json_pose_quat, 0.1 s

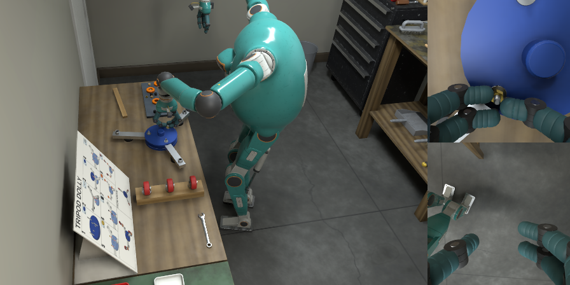R 307 -310 210, 0 0 -100, 47 -88 0, 40, tips 0 -29 145, 12 28 146, -12 28 146. L 371 315 37, -1 0 -100, 95 33 -1, 2, tips 0 10 130, 12 -13 131, -12 -6 129. Base. Camera 46 1694 1187, 6 -75 -66, -99 -13 5
{"right": {"position": [0.307, -0.310, 0.210], "rotation": [0.002, -0.970, -0.242, -0.001], "gripper": 0.040, "thumb": [0.000, -0.029, 0.145], "index": [0.012, 0.028, 0.146], "middle": [-0.012, 0.028, 0.146]}, "left": {"position": [0.371, 0.315, 0.037], "rotation": [0.003, -0.581, -0.814, 0.001], "gripper": 0.002, "thumb": [0.000, 0.010, 0.130], "index": [0.012, -0.013, 0.131], "middle": [-0.012, -0.006, 0.129]}, "base": [0.000, 0.000, 0.000]}

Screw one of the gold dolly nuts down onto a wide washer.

{"right": {"gripper": 0.039, "index": [0.012, 0.027, 0.146]}, "left": {"position": [0.368, 0.315, 0.037], "rotation": [0.001, -0.764, -0.645, 0.004], "gripper": 0.000, "thumb": [0.000, 0.004, 0.126], "index": [0.012, -0.007, 0.129], "middle": [-0.012, -0.003, 0.128]}}
